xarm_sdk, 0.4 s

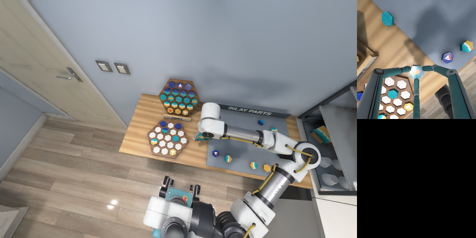R 454 -46 91, 1 -1 -100, -95 -32 -1, 35, tips 0 -24 199, 21 13 199, -20 12 199. Base. Camera 132 10 878, 46 13 -88, 26 -97 0
arm.set_servo_cartesian([453.7, -46.2, 90.8, -179.6, -0.7, -71.2])
arm.set_gripper_position(171)
arm.move_thumb(0.0, -24.3, 198.8)
arm.move_index(21.5, 12.6, 199.0)
arm.move_middle(-19.5, 11.6, 199.3)
base.move(0.0, 0.0, 0.0)

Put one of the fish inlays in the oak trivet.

arm.set_servo_cartesian([424.2, 57.1, 81.8, -179.7, -0.5, -56.6])
arm.set_gripper_position(99)
arm.move_thumb(0.0, -14.9, 196.4)
arm.move_index(7.8, 5.3, 195.1)
arm.move_middle(-5.7, 4.3, 195.2)
base.move(0.0, -0.2, 0.0)
